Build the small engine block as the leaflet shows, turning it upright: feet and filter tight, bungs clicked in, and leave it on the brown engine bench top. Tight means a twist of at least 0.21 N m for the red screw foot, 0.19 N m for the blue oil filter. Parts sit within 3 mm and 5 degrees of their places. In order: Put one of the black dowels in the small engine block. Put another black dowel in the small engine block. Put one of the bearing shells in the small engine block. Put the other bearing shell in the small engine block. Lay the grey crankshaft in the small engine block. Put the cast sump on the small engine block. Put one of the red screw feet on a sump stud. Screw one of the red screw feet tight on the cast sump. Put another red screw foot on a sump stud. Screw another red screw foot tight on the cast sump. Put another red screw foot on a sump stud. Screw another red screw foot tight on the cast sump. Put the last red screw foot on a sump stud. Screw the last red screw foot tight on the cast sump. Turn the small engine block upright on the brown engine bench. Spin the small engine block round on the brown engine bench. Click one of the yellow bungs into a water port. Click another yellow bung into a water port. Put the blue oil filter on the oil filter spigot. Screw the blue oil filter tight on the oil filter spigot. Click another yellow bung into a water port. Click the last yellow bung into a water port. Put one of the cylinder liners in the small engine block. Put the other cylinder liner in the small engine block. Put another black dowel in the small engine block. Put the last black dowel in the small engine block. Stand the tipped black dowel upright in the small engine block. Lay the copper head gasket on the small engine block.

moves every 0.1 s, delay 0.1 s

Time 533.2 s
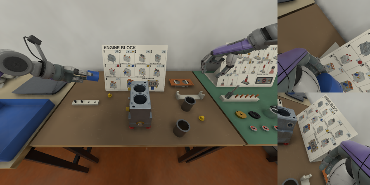C545 R577553339500600500430500571038t515520624i524573625m506574625r490540566e618522255 L439563344590536525543429445041t515482624i524425626m506426625r490457556e375525249 E500545

L507509477484502489500
L507506477485503489500
L507504477485503489500
L508502476485503489500
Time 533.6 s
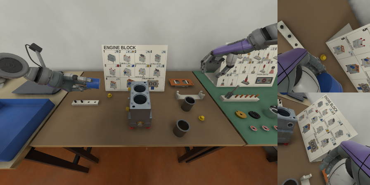C545 R577553339500600500430500571038t515520624i524573625m506574625r490540566e618522255 L442566334595526516531414460041t515482624i524425626m506426625r490457556e375526247 E500545

L508499476486504488500
L508497476486504487500
L509495477487504488500
L515498480487504488500
